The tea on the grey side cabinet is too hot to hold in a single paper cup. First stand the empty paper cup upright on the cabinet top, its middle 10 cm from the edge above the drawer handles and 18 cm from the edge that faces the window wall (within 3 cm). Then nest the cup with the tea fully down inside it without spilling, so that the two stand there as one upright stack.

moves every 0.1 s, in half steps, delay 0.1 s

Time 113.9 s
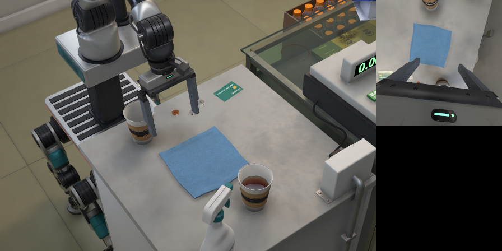C545 R477784533511598485418500443128e429688617

R610506408482498487500
R610506408482498487500
R610504406479498485500
R612504406479498485500
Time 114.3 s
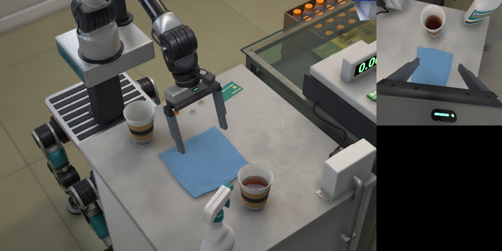C545 R496785517518595476418500442128e438696607

R610504406479498485500
R609504411482498487500
R601504416484498489500
R582502431486498490500
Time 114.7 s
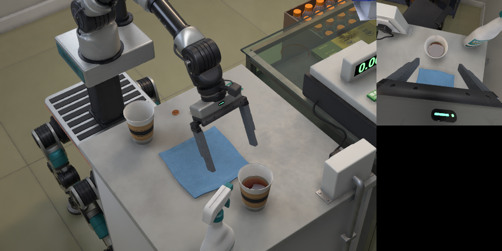C545 R515786501525591466419500441128e447708597

R559502451488498492500
R532500474
R514500487
R503500495
